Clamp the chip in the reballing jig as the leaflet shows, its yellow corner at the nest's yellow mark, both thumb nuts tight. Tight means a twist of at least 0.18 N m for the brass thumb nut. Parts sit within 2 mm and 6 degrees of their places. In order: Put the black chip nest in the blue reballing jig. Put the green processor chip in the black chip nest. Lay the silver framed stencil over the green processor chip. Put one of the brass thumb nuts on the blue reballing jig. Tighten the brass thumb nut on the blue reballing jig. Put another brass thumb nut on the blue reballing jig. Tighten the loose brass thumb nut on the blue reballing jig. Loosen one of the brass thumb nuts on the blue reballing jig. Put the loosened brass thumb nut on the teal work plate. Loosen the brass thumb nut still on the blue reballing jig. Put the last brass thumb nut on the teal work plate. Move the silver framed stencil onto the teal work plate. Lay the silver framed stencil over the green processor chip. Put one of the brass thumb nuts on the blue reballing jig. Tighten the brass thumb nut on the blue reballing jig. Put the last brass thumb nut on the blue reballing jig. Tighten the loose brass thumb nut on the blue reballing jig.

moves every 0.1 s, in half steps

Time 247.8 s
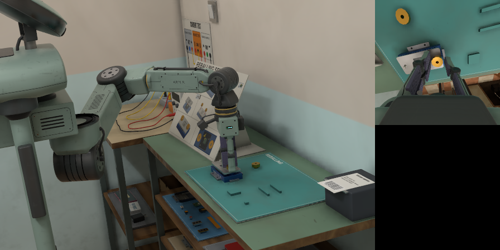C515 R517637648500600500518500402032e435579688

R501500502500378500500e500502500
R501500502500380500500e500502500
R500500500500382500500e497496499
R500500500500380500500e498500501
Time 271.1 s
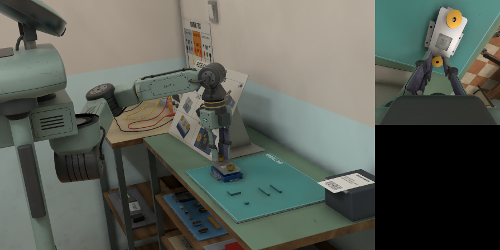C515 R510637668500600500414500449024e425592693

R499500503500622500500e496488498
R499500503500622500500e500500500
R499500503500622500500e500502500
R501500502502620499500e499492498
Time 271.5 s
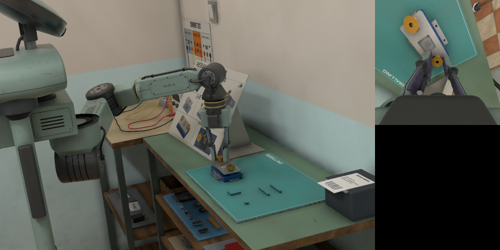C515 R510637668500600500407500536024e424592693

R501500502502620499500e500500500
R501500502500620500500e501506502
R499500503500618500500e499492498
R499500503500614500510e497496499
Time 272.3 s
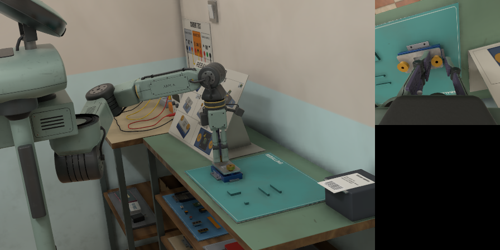C515 R510637669500600500490500599032e424592693

R500502500500450500500e496486498
R500502500500404500500
R500498500500382500500e496468493
R500498500500382500500
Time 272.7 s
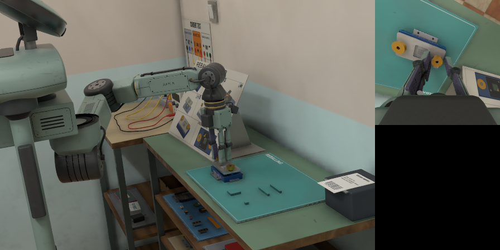C515 R510637669500600500428500570032e423588692

R500500500500378500500e494462490
R502500499500380500500
R500498500500378500500e496462489
R500498500500380500500
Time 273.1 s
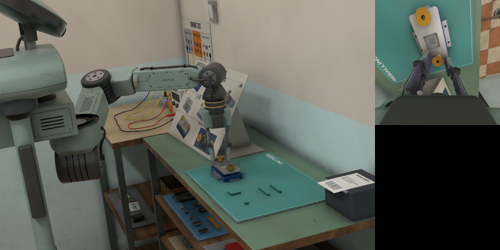C515 R510636669500600500401500488032e423580690

R500500500500382500500e497494499
R500500500502378499500
R500500500500380500500e501506502
R500500500499378498500
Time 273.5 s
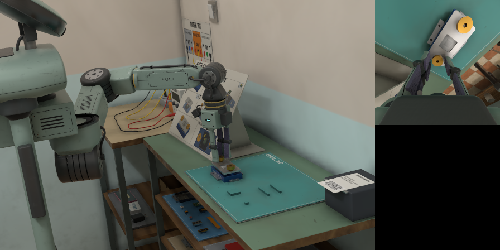C515 R510636668500600500438500422032e422579689

R502500499499378498500e501506502
R500500500500378500500
R500500500500378500500e502500499
R501500502500378500500e503504501
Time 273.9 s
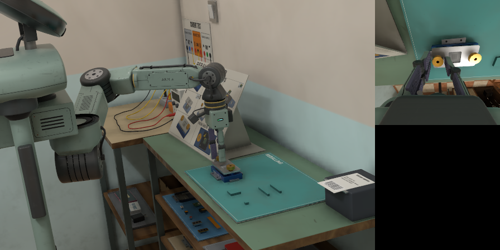C515 R510637668500600500533500406032e422579689

R501500502500380500500
R500500500500378500500e500500500
R500500500500378500500
R500500500500380500500e500500500
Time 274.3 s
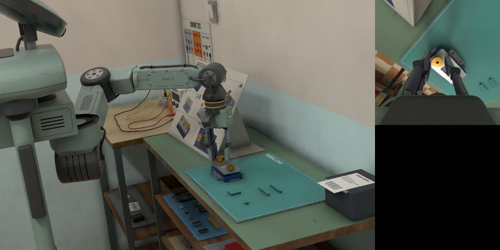C515 R510637669500600500595500468032e422578689

R500498500500378500500e498500501
R500500500500380500500e497496499
R498500501502378499500e498504501
R498500501502390499500
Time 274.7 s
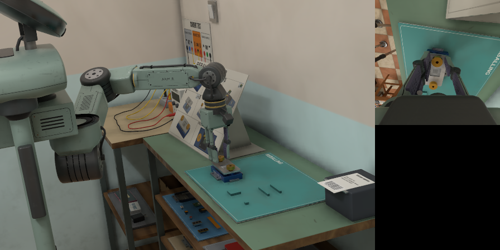C515 R510636669500600501585500553032e422578689

R500500500499428498500
R500498500500474500500
R500500500500496500500
hold
R500500500500500500488
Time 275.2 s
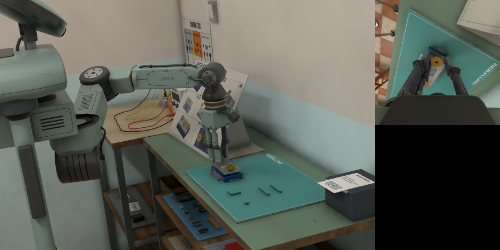C515 R510636669500600500572500570032e422578689

R500500500
hold
hold
hold
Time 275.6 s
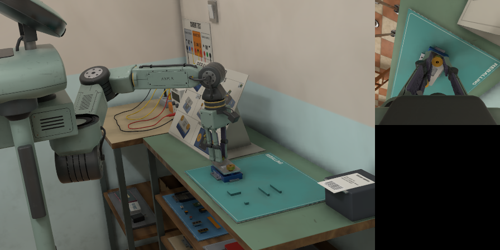C515 R510636668500600500572500570025e422577689

hold
R501500502500508500500
R501500502500550500500
R501500502500596500500e503528510
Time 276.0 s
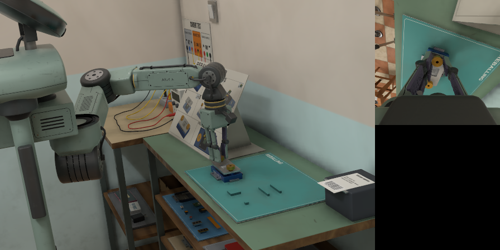C515 R510636669500600500582500558024e422579689

R501500502500616500500
R501500502500620500500e508532509
R500500500500622500500
R500500500500622500500e509530507
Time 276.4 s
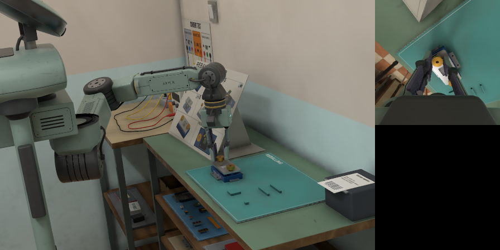C515 R510636668500600500593500463024e423587692

R500500500500622500500
R500500500500620500500e508526505
R500500500501620502500e501506502
R498500501501620502500e499492498
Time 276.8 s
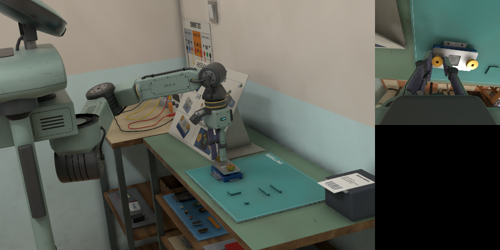C515 R510636668500600500530500405024e425591693

R498500501500622500500e500502500
R499500503500616500500e499512503
R499500503502588499500e497496499
R499500503502558499500e495480496
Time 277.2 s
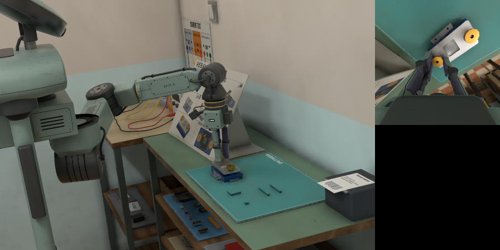C515 R510636668500600500459500409024e425592693

R499500503500542500500
R499500503501540502500
R499500503503540501500e503504501
R499500503502546499500
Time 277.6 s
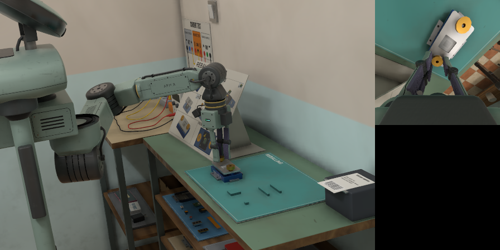C515 R510636668500600500436500423024e425591693

R499500503500572500500e501508502
R499500503500602500500e496488498
R499502503500616500500e499492498
R499502503500620500500e501508502
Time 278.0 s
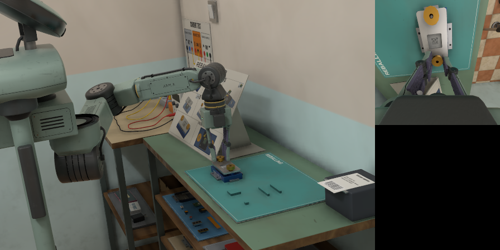C515 R510637668500600500402500481024e424591693

R499502503500620500500e497494499
R501502502502622499500e497496499
R501502502502620499500e501510502
R499502503500622500500e497496499
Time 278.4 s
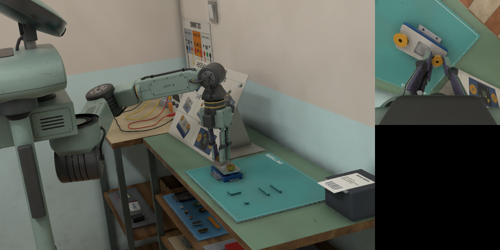C515 R510637668500600500431500572024e424592693

R499502503500622500500e499492498
R499502503500614500510
R499502503501570502507e505510501
hold
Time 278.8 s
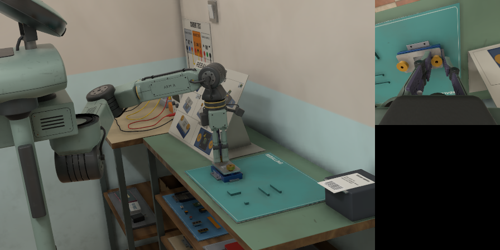C515 R510637669500600500490500599031e425593693

hold
R501500497500492500500
R502500499500450500500
R500500500499406498500e491478496
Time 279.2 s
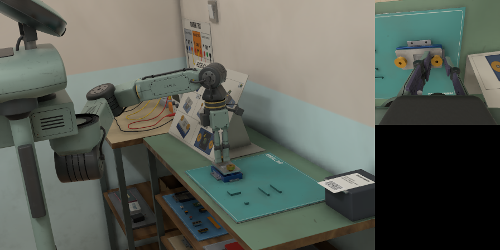C515 R510637669500600500466500594032e425592693

R500500500499382498500
R499498498500378500500e493466492
R499500498500380500500
R500500500500380500500e492464491
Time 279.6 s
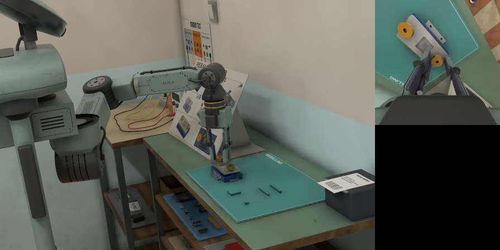C515 R510637668500600500405500532032e423586691

R500500500500380500500
R500498500500378500500e496462489
R500500500500382500500
R500500500500378500500e499494498
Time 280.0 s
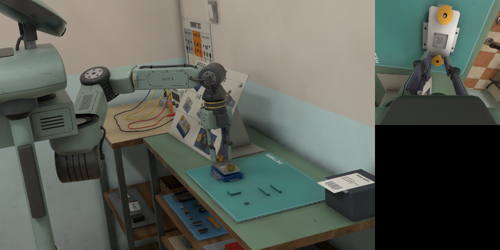C515 R510637668500600500416500446032e422578689

R502500499500378500500e502510503
R503500501500382500500e504508502
R501500502502382499500
R500500500502380499500e500500500
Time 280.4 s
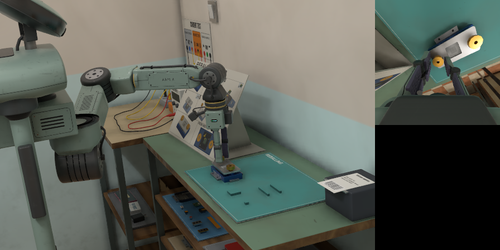C515 R510637669500600501489501401032e422578689

R500500500499378498500
R500500500499378498500e498502501
R500500500500380500500e500500500
R500500500500380500500e502498499
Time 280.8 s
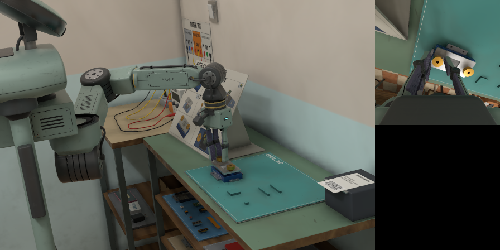C515 R510637668500600500570500429032e422579689

R501500502500380500500e498502501
R501500502500376500500
R500500500500382500500e499506503
R500498500500380500500
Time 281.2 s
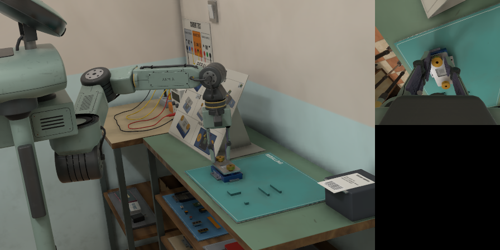C515 R510637669500600500600500500032e423578689

R498500501499378498500e497506502
R498500501502386499500e496502500
R500502500500428500500
R502500499500474500500
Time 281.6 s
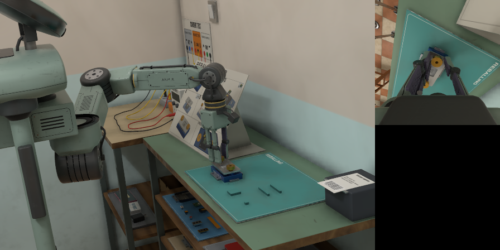C515 R510637669500600500572500569032e422579689

hold
hold
R500500500500502500489
hold
R500500500500500500500
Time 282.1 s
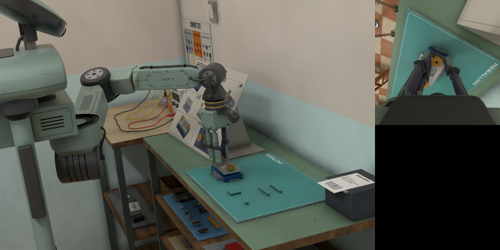C515 R510637669500600500572500569027e422578689

hold
hold
hold
R501500502500508500500
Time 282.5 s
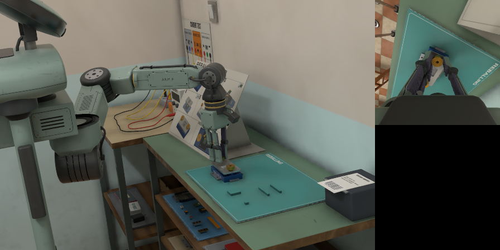C515 R510637668500600500572500569024e422579689

R501500502500550500500
R501500502500594500500e503530510
R501500502500618500500
R501500502500620500500e505530509
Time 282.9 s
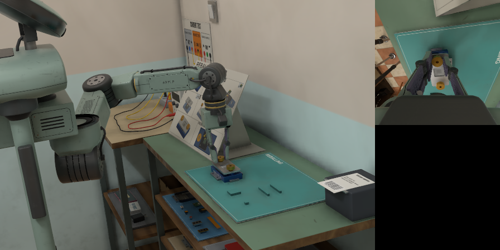C515 R510637668500600500600500507024e423584691

R501500502500622500500
R501500502500620500500
R500500500500622500500e506530506
R500500500500624500500
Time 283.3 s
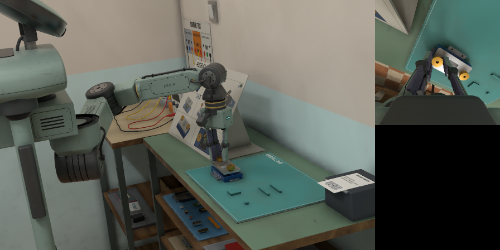C515 R510637668500600500576500435024e424591692

R500500500500620500500e500500500
R499500503500622500500e499490498
R499500503500622500500e498504501
R499500503502618499500e500502500
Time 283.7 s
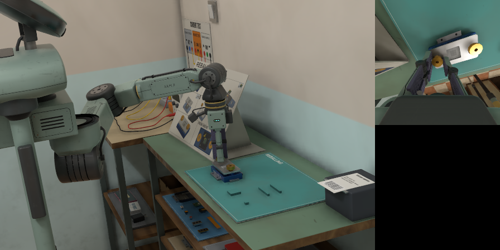C515 R510637668500600500486500401024e425592693

R499500503502620499500e499492498
R499500503500622500500e500500500
R499500503500622500500e500500500
R499500503502622499500e499492498
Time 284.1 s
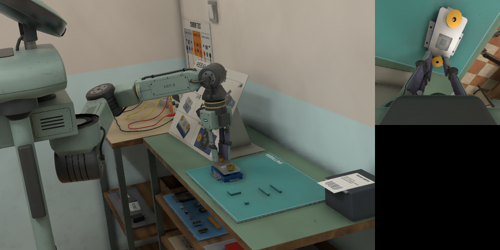C515 R510637668500600500414500449024e425592693

R499500503502620499500e500500500
R499500503502622499500e498506501
R499500503500622500500e499492498
R499500503500620500500e502498499
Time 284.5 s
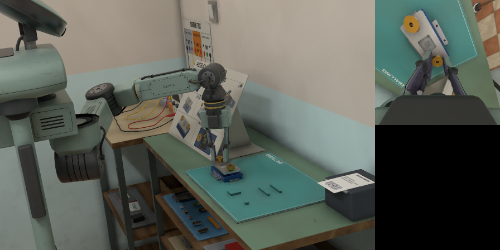C515 R510637668500600500407500536024e424592693

R499500503500622500500e503508501
R499500503502620499500e499492498
R501500502502620499500e497494499
R501500502500612500510
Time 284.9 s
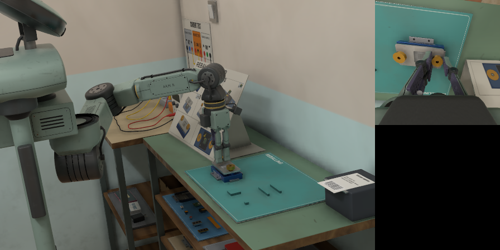C515 R510637668500600500470500595024e424591693

R499500503501570502507e505512501
hold
R500500500500504500500
R500502500500492500500
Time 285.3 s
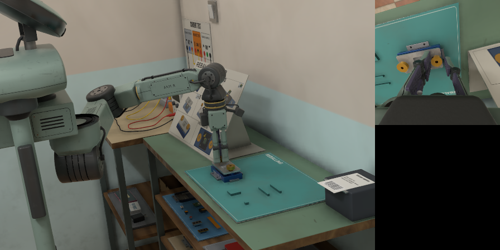C515 R510637669500600500489500599032e425593693

R500502500500450500500
R499500498500406500500e495476496
R499498498500386500500
R500498500500382500500e491466493
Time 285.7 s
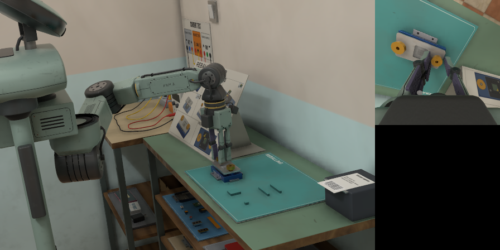C515 R510637668500600500429499570032e424589692

R502500499499382498500
R500500500500382500500e493468492
R500500500500382500500
R500500500500382500500e494464490
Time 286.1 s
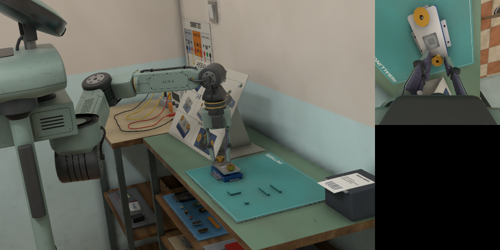C515 R510637668500600500400500490032e423583691

R502500499500384500500
R500500500500380500500e496492498
R500500500499382498500
R500500500500384500500e497498499
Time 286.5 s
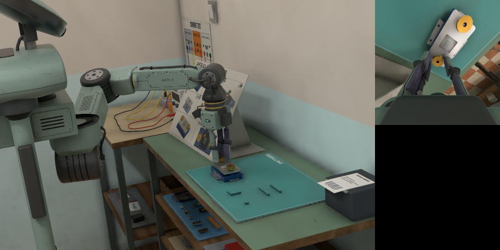C515 R510637668500600500436500423032e422579689

R502498499500382500500e502498499
R502500499500382500500
R501500502500382500500e501504502
R498500501500380500500
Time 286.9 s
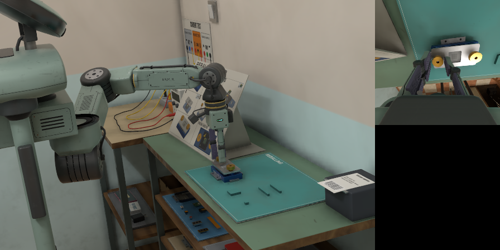C515 R510637668500600500528500404032e422579689

R500502500500382500500e499508503
R500500500500380500500
R501500502500380500500e501506502
R501498502500382500500
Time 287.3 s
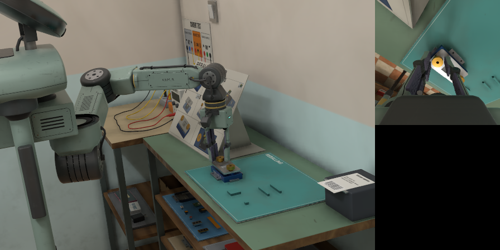C515 R510637669500600500588500452032e422579689

R500500500500382500500e501504502
R498500501502380499500e499506503
R500502500500380500500
R500500500500388500500
